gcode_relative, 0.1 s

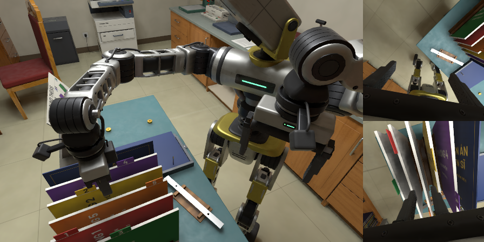R 554 -185 316, -4 2 -100, -55 -84 0, 31. L 383 128 433, 0 0 -100, 0 -100 0, 110. Base. Camera 707 123 755, -65 -41 -64, -54 84 1

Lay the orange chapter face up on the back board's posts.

T1 G91 G1 X0.3 Y0.3 Z-8.0 A0.2 B-0.1 C0.2 S30.5
